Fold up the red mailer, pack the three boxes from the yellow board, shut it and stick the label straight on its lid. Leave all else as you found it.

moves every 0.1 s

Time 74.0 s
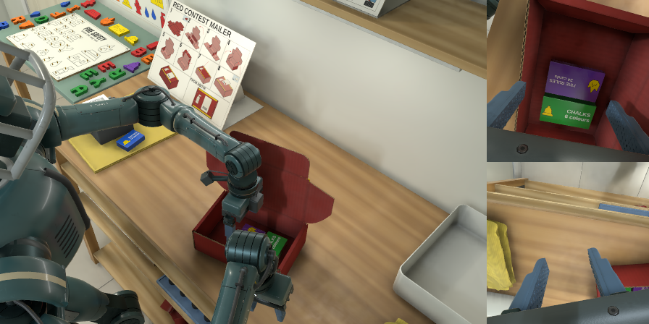C543 R506709368516598506410512543050e474674295 L495722431500600500549500587098e441671484

L455478514500501500500e480491533
L449486524e472496539
L449488527500501501500e467497540
L452491532e464497537
L454494536500501501500e457498538
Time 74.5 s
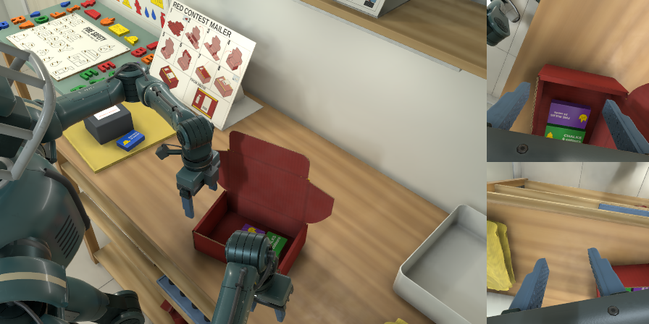C543 R506709367516598506410512543050e474674295 L469713444501600500550499586091e425668505

L458498542
L463502546500502501500
L466504548
L467505549500501502500
L467505549500501501500
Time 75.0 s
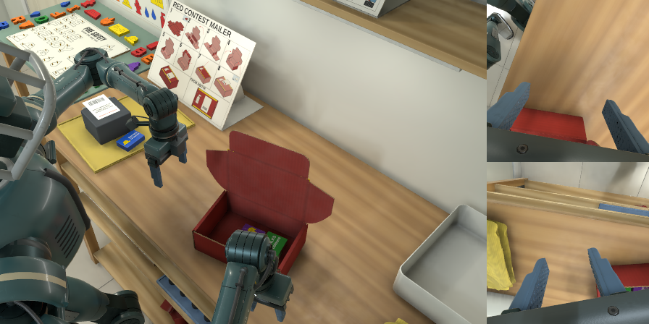C543 R506709368516598506410512543050e474674295 L449713469501600500552500585091e395668521

L467505549
L467504549500501501500
L468504549500501501500
L468504549500501500500
L468504549500501500500
